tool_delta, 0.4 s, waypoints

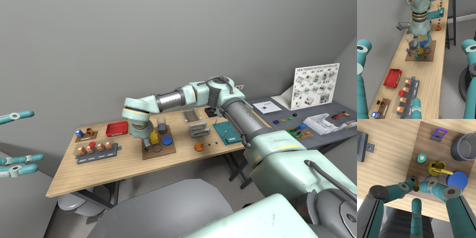R -166 460 351, -17 94 29, 99 17 2, 19, tips 0 -12 146, 9 6 146, -25 15 147. L -371 261 168, 70 42 58, 67 -9 -74, 142, tips 0 82 147, 71 -41 147, -71 -41 147. Base. Camera 583, 0 70 72, 100 0 0

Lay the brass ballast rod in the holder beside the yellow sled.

R566509450493497522486t500505498i495493496m499500500 L500500500500500500500
